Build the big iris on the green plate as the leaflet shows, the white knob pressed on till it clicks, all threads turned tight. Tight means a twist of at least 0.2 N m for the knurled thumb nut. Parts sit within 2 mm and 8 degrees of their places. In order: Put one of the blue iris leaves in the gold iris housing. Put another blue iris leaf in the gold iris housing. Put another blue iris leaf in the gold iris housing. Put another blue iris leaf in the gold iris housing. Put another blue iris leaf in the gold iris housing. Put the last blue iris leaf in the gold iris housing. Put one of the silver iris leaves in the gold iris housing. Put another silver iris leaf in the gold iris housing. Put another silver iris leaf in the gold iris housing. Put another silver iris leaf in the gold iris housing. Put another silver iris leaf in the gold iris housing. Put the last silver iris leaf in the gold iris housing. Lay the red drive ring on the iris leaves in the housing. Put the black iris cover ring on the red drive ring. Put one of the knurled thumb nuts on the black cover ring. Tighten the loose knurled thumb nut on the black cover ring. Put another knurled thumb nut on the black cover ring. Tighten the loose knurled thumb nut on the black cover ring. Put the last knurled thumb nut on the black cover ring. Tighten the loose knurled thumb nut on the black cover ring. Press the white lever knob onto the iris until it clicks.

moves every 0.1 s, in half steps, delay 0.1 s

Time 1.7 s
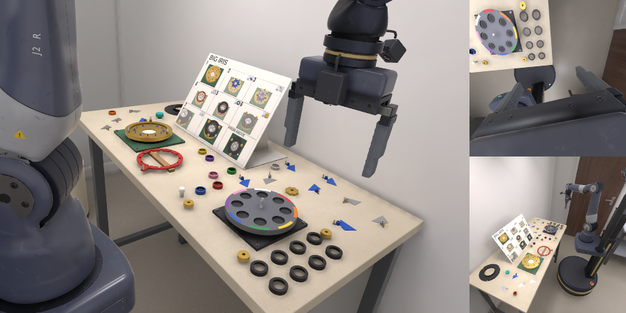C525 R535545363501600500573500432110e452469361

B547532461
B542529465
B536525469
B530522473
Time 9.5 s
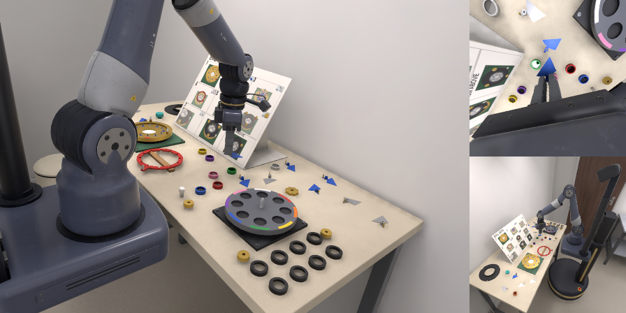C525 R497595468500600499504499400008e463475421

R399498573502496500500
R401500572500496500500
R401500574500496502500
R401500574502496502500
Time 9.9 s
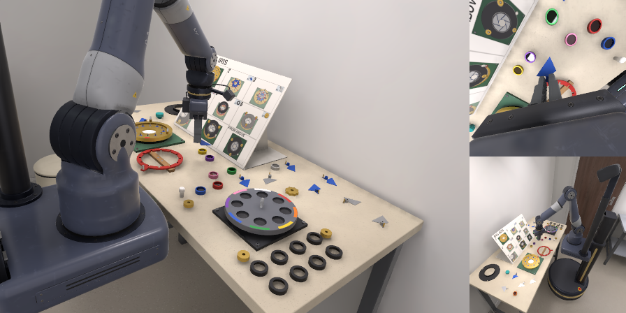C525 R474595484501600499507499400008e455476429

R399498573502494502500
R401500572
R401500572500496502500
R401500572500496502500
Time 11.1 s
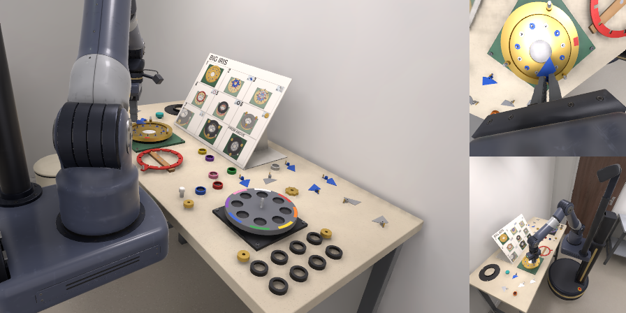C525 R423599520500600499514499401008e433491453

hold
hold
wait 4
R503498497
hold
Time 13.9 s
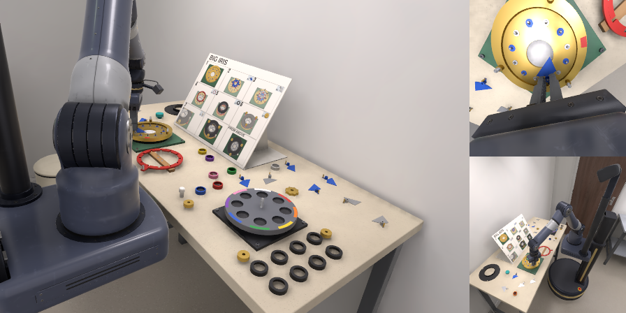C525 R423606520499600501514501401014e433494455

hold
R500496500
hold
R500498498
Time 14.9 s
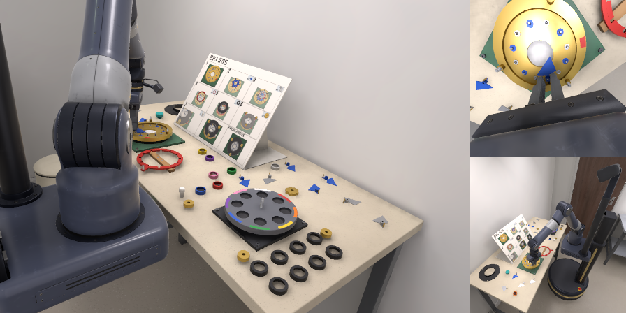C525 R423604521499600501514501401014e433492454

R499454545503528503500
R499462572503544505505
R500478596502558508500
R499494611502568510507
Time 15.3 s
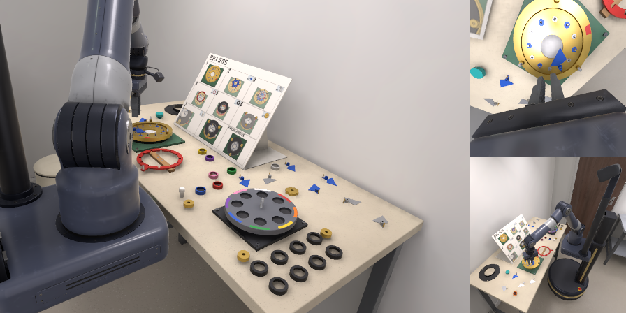C525 R423595533496600503488502401019e434498460

R499506611504568509500
R498512597504558507500
R499522572502544508500
R499530545501528506500
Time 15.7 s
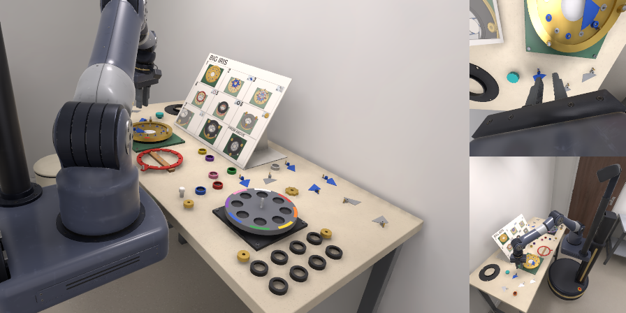C525 R422597556492599507444501417022e435516472

R500526520
R501520504502504500500
R500508498
R500502498
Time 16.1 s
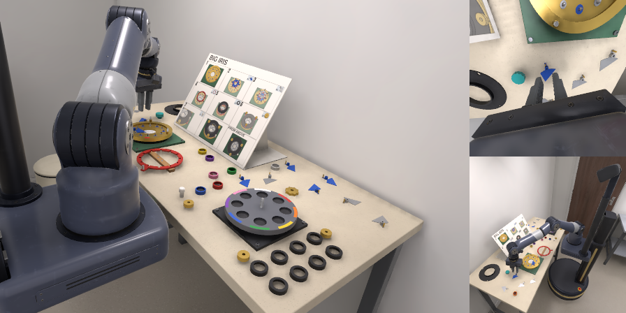C525 R423602560491599508436500423022e435521474

hold
hold
hold
R500512498
R500528498500500502500
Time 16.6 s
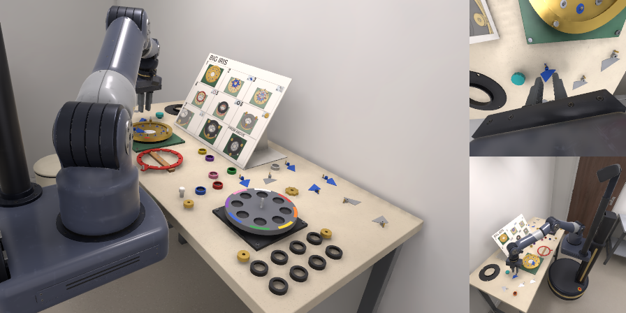C525 R422603560491599508436500423022e435522475

R500536498
R502536498
R502528498
R501518496
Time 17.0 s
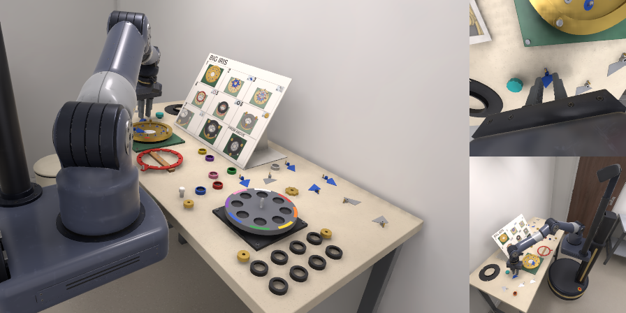C525 R422611560490599508436500423022e435525476

R500506498
hold
hold
R500498498500500500479
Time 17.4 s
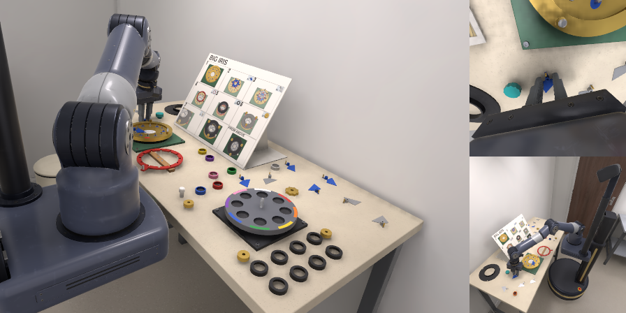C525 R422613560490599508436500423022e435526476

hold
hold
hold
hold
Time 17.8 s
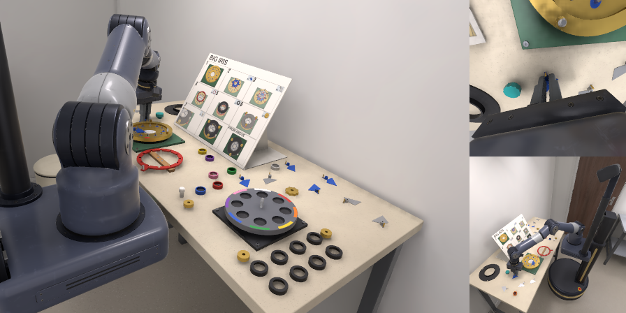C525 R422613560490599508436500423008e435526476

hold
R502482498
R501466496
R504444489
R508432480500502500500
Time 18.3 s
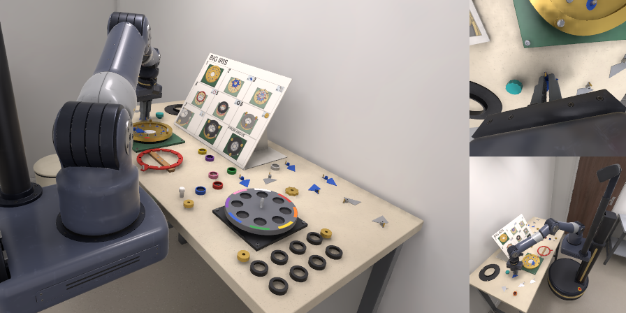C525 R423608560490599508436500423008e436521475

R516432460500506500500
R525448435500508500500
R536468409500512500500
R542488391498514500500
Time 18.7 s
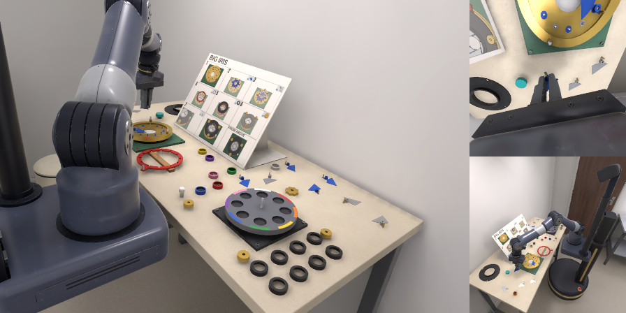C525 R427595550490599509433500426008e438503464

R547498384498514500500
R547502386498514500500
R543506395500514500500
R536514409500512500500
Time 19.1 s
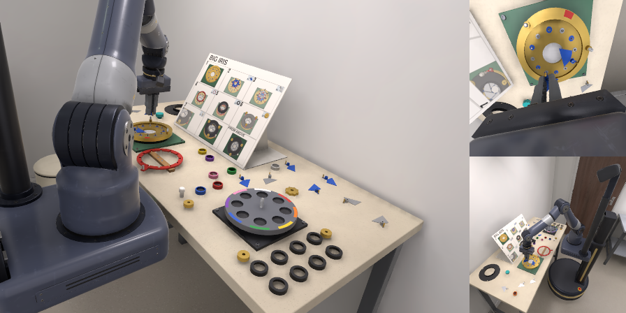C525 R437595525491599510425500434008e443487449

R524524438498508498500
R514528462498504498500
R506526482
R503518493
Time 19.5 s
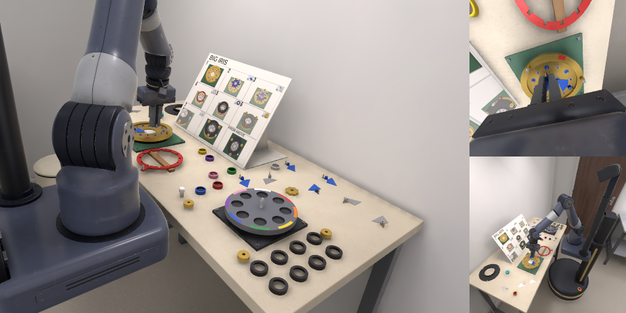C525 R442600513492599510421500438008e444485446

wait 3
R500500498
hold
hold
R502498498
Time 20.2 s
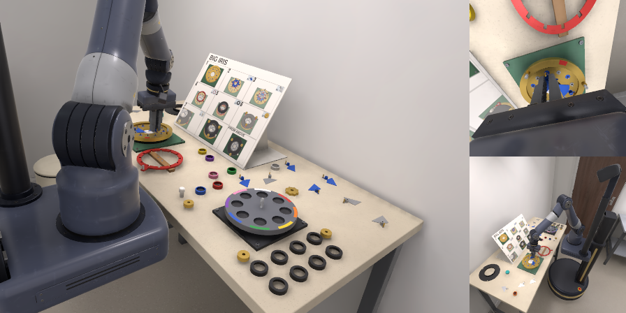C525 R442602513492599510422500438008e444486447

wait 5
R500502498502502500500
R498504498
R500508498
R500512498500502500500
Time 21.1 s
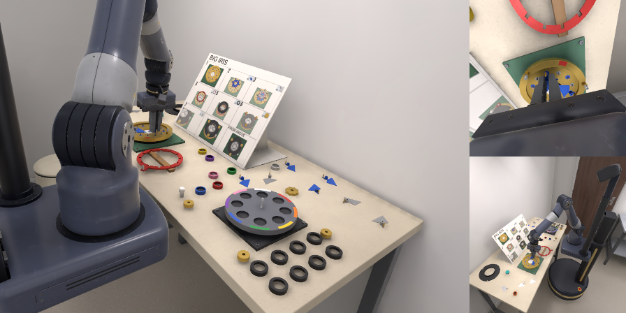C525 R442603513492599510421500439008e444486447

R500512498
R500508500
R500506498
R500504498
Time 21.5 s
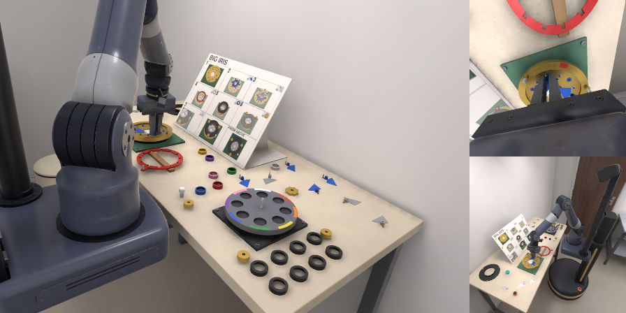C525 R442606513492599510420500440008e444487448

hold
hold
hold
R500498498500500502510
R500498498500500502506
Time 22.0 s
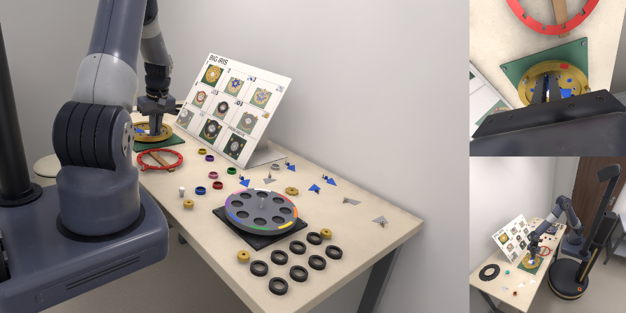C525 R442606513492599510420500439010e444487449

hold
hold
R502500500
hold
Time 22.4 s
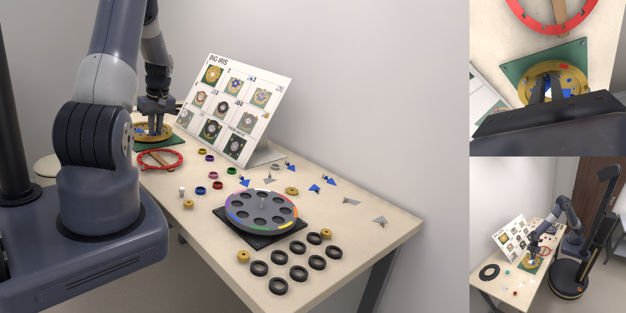C525 R442606513492599510420500439014e444487449

hold
hold
R500492498
R501486496
R505472495
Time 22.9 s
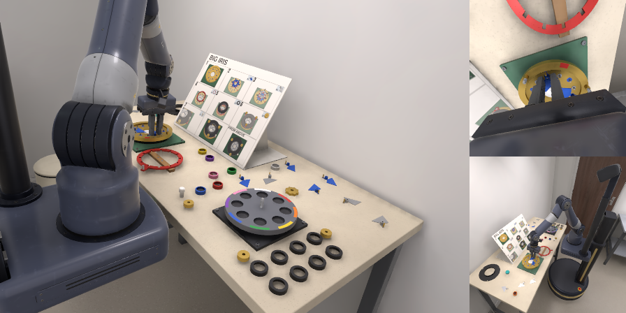C525 R442605513492599510420500439014e444487448

R512458491
R533454481500502498500
R553460470498504498500
R575474458498506500500
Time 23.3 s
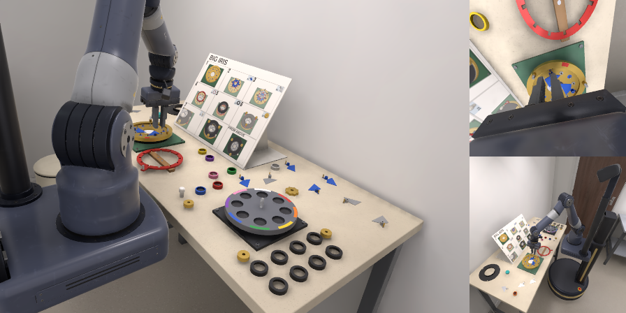C525 R449596510493599510419500441014e447482441

R591490448498508498503
R601496444496510499500
R604498443496510499500
R604500443498508498500
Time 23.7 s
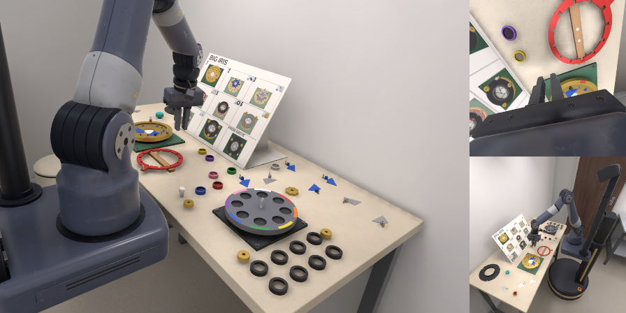C525 R470595498493599508416499446014e456479435

R604500443498508498504
R602500443496510499500
R602500441495510497500
R602500441497508497500
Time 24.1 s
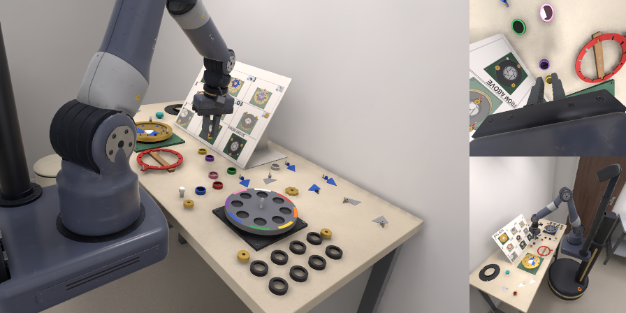C525 R493595486495600506412498453018e465479430

R602500443497508497500
R602500443496510499500
R602500443496510499503
R602500443497508497500
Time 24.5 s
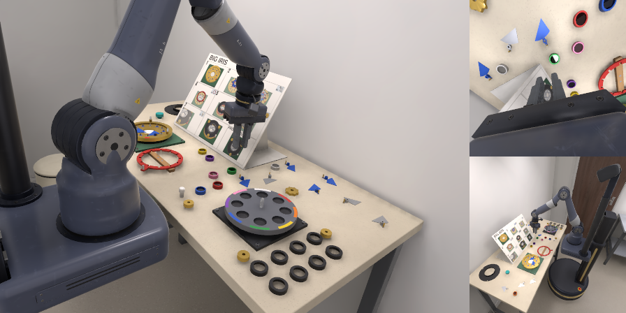C525 R516595474496600504409498459019e475481426

R602500443497508497500
R602500443497510497500
R602500443497510497500
R603500447497508497500
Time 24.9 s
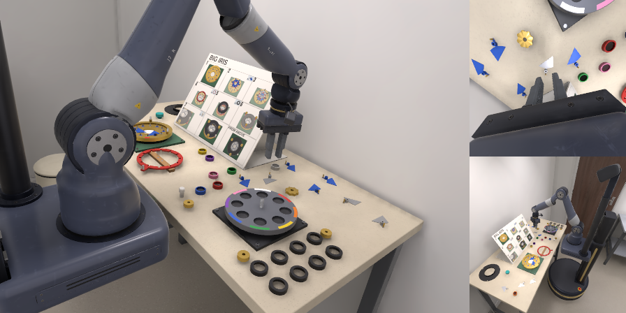C525 R540595462498600503406499465021e486485422

R600502452496508499500
R594508460498508498500
R582514470497508497500
R557522482
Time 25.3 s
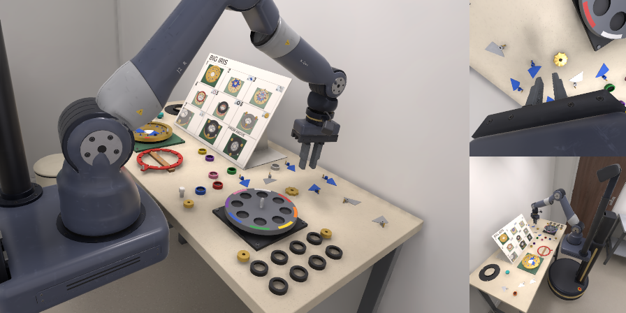C525 R560597453499600501404499471021e498493420

R533528491500502498500
R516526497
R504518499
hold
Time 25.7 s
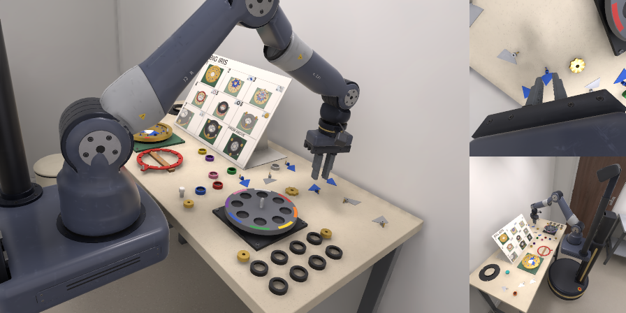C525 R565603452499600500404500472021e503497421

R498502498
hold
hold
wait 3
R496498501
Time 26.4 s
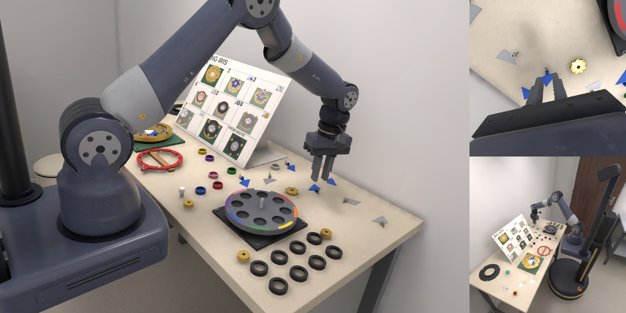C525 R565603452500600500404500472021e503497421

hold
hold
hold
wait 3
R500512500
